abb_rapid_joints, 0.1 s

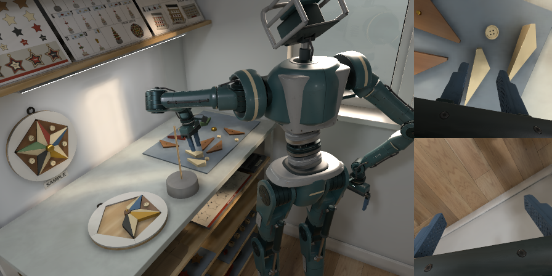R joints -44 38 -21 91 -163 37 -81, 39 -334 630, 0 2 -100, 95 33 1, 110. L joints 89 68 -117 102 96 -66 74, 381 338 928, -15 -14 -98, -69 72 0, 40. Torso joints 506. Base. Camera -920 635 1700, 85 -23 -48, -30 -95 -8
T_ROB_R: MoveAbsJ [-43.9,38.1,-21.3,91.0,-163.0,36.5,-80.7], vmax, fine, tool0;
T_ROB_R: g_MoveTo 110.0;
T_ROB_L: MoveAbsJ [89.0,67.6,-116.8,102.0,96.3,-65.6,74.4], vmax, fine, tool0;
T_ROB_L: g_MoveTo 40.4;
Set_torso [505.5];
Set_base [0.0,0.0,0.0];

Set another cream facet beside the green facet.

T_ROB_R: MoveAbsJ [-43.9,38.1,-21.3,91.1,-163.0,36.6,-80.7], vmax, fine, tool0;
T_ROB_L: MoveAbsJ [86.5,65.7,-118.2,99.5,96.0,-62.1,73.6], vmax, fine, tool0;
